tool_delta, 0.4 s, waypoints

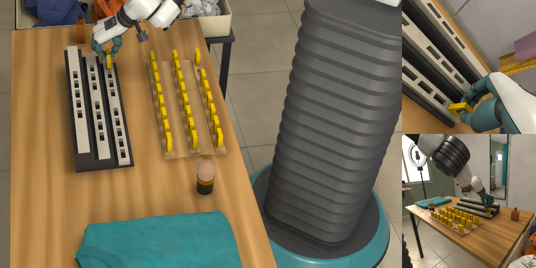R -199 1249 1552, -4 97 24, -97 2 -23, 6, tips 15 35 124, 24 56 126, 6 56 126, -10 42 56, -22 42 51. Base. Camera 1322, 4 71 70, 100 -6 0

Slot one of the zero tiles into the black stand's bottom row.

R502501509500500500494t501513496i499494498m500493497r500499500l501499500 B500500500
